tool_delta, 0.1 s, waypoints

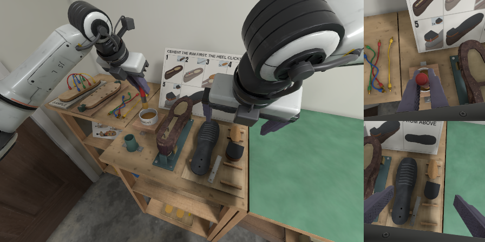R 140 256 268, 18 87 47, 94 0 -35, 128. L -143 274 470, 16 86 48, 95 0 -32, 16. Base. Head -6 43. Camera 1284, 0 68 73, 100 0 0

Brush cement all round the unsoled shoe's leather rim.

R500500500500500500500 L449538424500500500484 E502498
